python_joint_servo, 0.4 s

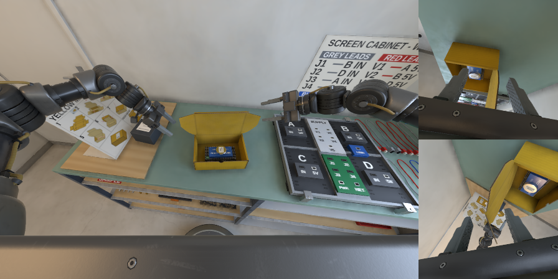R joints 85 62 -90 107 -31 16 25, 574 -235 260, 35 77 -53, -75 -11 -66, 56. L joints 88 40 -93 90 -58 22 52, 565 175 172, -3 -58 -81, 100 -5 0, 67. Torso joints 818. Base. Head 0 52. Camera 122 -1 647, 62 0 -79, 0 -100 0
right.servo_j([1.488, 1.090, -1.565, 1.862, -0.548, 0.286, 0.437])
right.gripper.move(0.056)
left.servo_j([1.534, 0.700, -1.631, 1.566, -1.014, 0.385, 0.902])
left.gripper.move(0.067)
torso.move(0.818)
base.move(0.000, 0.000, 0.000)
head.move(-0.001, 0.908)

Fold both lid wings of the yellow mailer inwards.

right.servo_j([1.708, 0.704, -1.843, 1.196, -1.015, 0.683, 0.399])
right.gripper.move(0.067)
left.servo_j([1.661, 0.456, -1.778, 1.104, -1.121, 0.614, 0.623])
torso.move(0.817)
